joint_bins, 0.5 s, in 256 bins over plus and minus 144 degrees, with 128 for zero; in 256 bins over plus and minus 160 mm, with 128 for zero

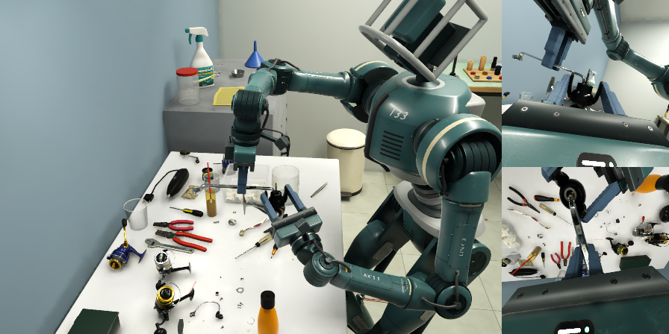R joints 104 1 -89 67 -83 95 -99, 506 49 1031, 10 -2 -99, 24 97 1, 12. L joints 6 18 -9 108 -53 56 -76, 426 71 1008, 22 -88 43, -97 -20 9, 56. Torso joints 353. Base. Camera 691 967 1609, -19 -85 -49, -97 23 -2

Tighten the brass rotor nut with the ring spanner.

128 128 128 128 127 128 129 0 128 128 128 128 128 128 128 108 128 128 128 128
